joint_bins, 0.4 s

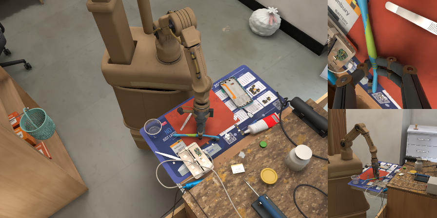R joints 56 38 110 -44 20 -119, 233 -332 12, 2 -36 -93, -6 93 -36, 4, tips 0 -23 124, 10 -4 115, -10 -4 115. Torso joints 264. Camera 270 -796 981, -18 49 -85, 98 17 -10

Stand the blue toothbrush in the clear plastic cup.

128 119 127 143 137 107 0 128 128 128 128 128 128 128 128 128 128
